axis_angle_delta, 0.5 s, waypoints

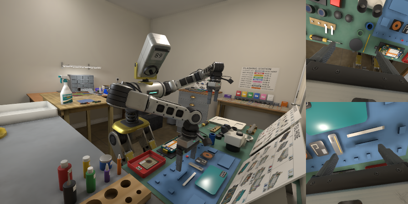R 477 -185 53, 0 0 -100, -4 -100 0, 108. L 419 228 258, 0 0 -100, 0 -100 0, 110. Base. Camera 707 -707 430, -63 75 -22, 76 65 6

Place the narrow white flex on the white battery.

right position: 3.8 -3.3 -2.4; rotation: -0.69 -0.70 -0.16 0.3
left position: 0.0 0.0 0.0
base: 0.0 0.0 0.0
